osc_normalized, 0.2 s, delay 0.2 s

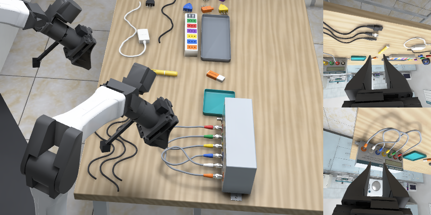R 441 -142 167, 65 -19 -74, 26 97 -1, 26. L 419 276 125, 66 -15 -74, 22 98 0, 26. Camera -42 -908 1210, 37 60 -71, 86 -51 2

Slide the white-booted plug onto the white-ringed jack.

done
